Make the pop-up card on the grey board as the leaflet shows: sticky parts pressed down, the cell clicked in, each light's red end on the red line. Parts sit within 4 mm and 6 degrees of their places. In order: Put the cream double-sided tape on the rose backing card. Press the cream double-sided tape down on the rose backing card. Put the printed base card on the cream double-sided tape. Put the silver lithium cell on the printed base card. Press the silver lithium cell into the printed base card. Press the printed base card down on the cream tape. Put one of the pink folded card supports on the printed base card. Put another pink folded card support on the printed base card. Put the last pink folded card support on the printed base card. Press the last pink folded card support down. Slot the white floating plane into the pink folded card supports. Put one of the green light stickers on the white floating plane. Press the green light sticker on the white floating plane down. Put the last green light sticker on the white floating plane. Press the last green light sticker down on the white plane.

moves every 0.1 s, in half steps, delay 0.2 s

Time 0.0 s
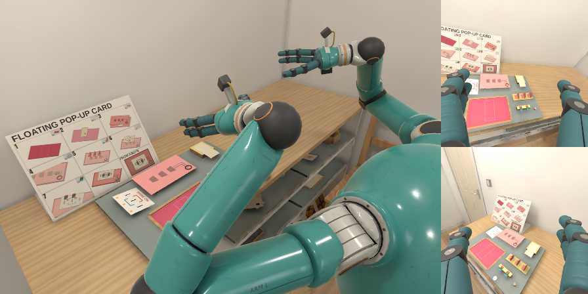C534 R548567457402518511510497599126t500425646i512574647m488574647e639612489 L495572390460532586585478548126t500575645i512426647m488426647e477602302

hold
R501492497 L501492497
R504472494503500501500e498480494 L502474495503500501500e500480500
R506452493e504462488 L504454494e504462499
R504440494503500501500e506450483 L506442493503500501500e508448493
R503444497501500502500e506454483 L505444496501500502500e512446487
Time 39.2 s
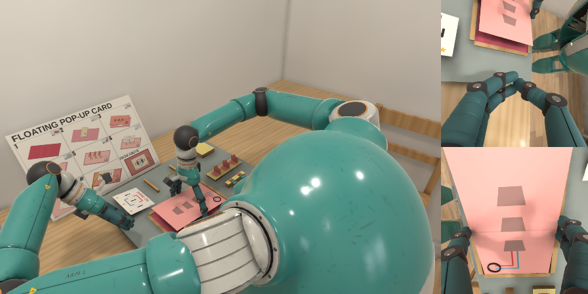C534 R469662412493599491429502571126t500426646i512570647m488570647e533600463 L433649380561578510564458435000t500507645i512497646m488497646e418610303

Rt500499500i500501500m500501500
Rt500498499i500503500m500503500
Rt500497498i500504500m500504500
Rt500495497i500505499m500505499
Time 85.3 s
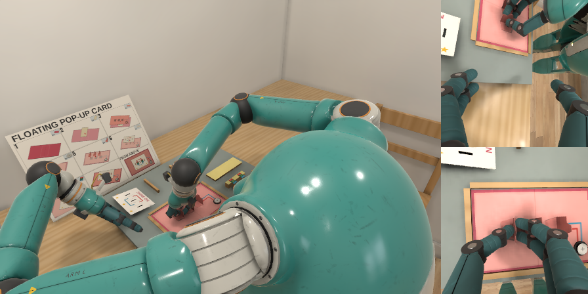C534 R463663404479592532570491571001t500491646i512509646m488509647e516598447 L433649380561578510564458436110t500565646i512437647m488437647e418609303

Rt500499500
Ri500501500
Ri500501500
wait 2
R500502500501502488500
R497504500501502478500
R497504500502502474500
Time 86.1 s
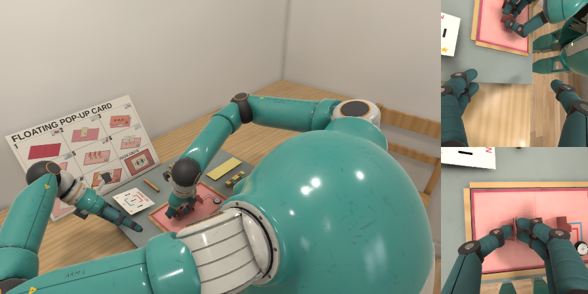C534 R463663404479592532570491571006t500488646i512512646m488511647e516598447 L433649380561578510564458436110t500565646i512437647m488437647e418609303

R497504500502504477500
R500504500t500499500
R502504501501500496500
hold
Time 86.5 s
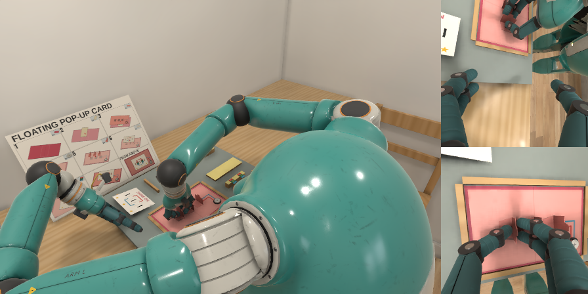C534 R463664404495594534569479569006t500488645i512512646m488511647e513598442 L433649380561579510564458436110t500565646i512437647m488437647e418609303

Rt500498501
R502502501t500498501 L499500504499500502500t500504500i500496500m500496500
R502494501 L495500524498502513500t500510500i500490500m500490500
R500482503500500503500t500495501i500502500m500503500 L490500550495504526500t500509500
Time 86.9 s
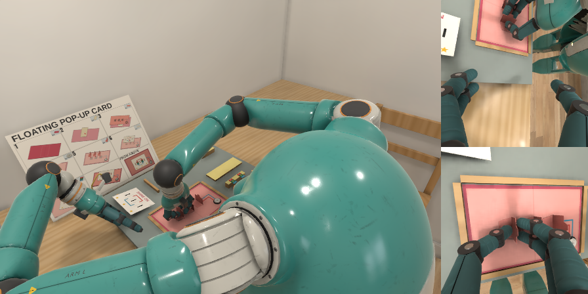C534 R463664404497594534569477569006t500488645i512512646m488511647e512598441 L433649380561579510564458436111t500565646i512437647m488437647e418609303

R500466503500498513500 L487500573491508538500
R503456502498498523500t500498500i500502500 L485504586489508544500i500498500
R513452510496498525500 L484504591489508547500
R524456521496496519500 L483504592489508547500
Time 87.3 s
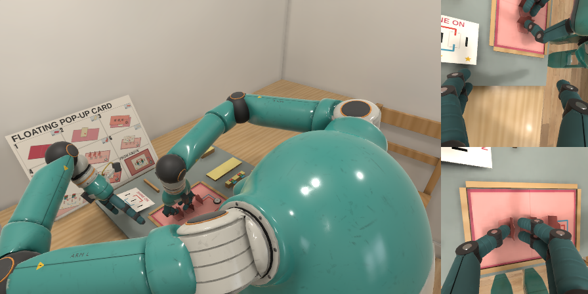C534 R463659404491594534569482570012t500484646i512513646m488513647e513596443 L430649392543590503569469435126t500574646i512427647m488427646e417607314

R544474541493496510500 L483502592489508547500
R564492561492498501500 L484506591491508548500
R573500570491498496500 L486518582492508544500
R574502568492496494500 L488530569492508537500
